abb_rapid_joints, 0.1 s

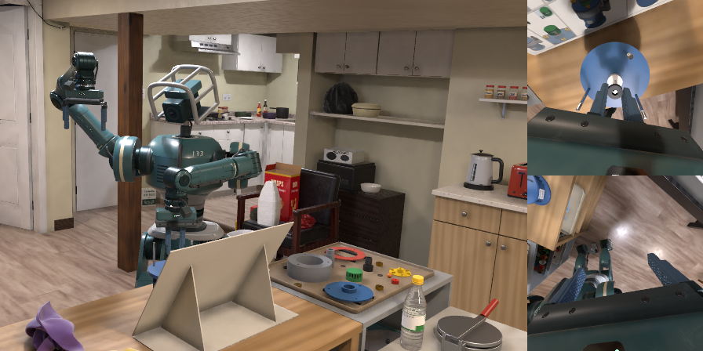R joints -1 134 42 96 -36 112 -144, 297 -292 467, 0 0 -100, 0 -100 0, 110. L joints 101 8 -105 52 -73 86 58, 589 61 156, 0 -1 -100, 26 -97 1, 25. Torso joints 406. Base. Camera 2045 297 652, -98 1 -18, 0 100 5
T_ROB_R: MoveAbsJ [-1.1,134.4,41.5,96.4,-36.2,112.2,-144.3], vmax, fine, tool0;
T_ROB_R: g_MoveTo 110.0;
T_ROB_L: MoveAbsJ [101.2,7.8,-104.5,52.4,-73.3,86.3,57.9], vmax, fine, tool0;
T_ROB_L: g_MoveTo 24.9;
Set_torso [405.7];
Set_base [0.0,0.0,0.0];

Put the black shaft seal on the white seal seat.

T_ROB_L: MoveAbsJ [100.6,7.8,-104.7,52.6,-73.5,85.7,57.9], vmax, fine, tool0;
T_ROB_L: g_MoveTo 18.0;
